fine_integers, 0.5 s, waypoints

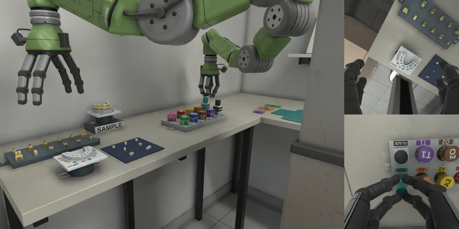R 482 -371 110, 0 0 -100, 0 100 0, 2, tips 18 -10 145, 18 8 145, -18 9 146, -18 -7 145. L 402 351 208, -1 0 -100, 52 -85 0, 126, tips 18 74 147, 18 -74 147, -18 -74 147, -18 74 147. Base. Camera -185 546 304, 68 -68 -26, -71 -71 1
48230,-37071,10966,31,31408,14,223,1849,-986,14543,1842,837,14524,-1842,864,14554,-1842,-689,14536,40179,35132,20760,30224,8521,-89,12610,1842,7400,14657,1842,-7407,14654,-1842,-7407,14654,-1842,7407,14654,0,0,0

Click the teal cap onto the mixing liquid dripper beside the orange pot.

48187,-37071,9456,42,31418,-57,0,1849,-918,14525,1842,808,14558,-1842,668,14499,-1842,-778,14552,40160,35146,20765,30245,8462,-89,12610,1842,7402,14656,1842,-7408,14653,-1842,-7408,14653,-1842,7411,14652,-58,19,3
